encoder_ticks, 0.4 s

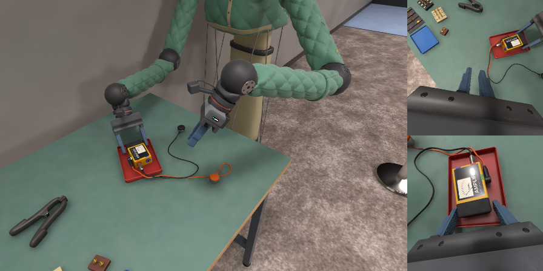R joints 34 -7 -26 68 37 -75 133, 886 186 21, 17 58 -79, 96 -29 0, 78. L joints 30 48 -15 94 -116 76 -36, 866 493 220, 48 -31 -82, -72 -67 -17, 18. Torso joints 855. Camera 1228 880 662, -56 -54 -63, -69 72 0
2435,1973,1749,2825,2464,1197,3564,78,2385,2593,1872,3115,724,2915,1644,18,855

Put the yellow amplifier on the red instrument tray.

2435,1977,1753,2853,2464,1174,3576,78,2384,2593,1872,3115,724,2915,1644,18,855
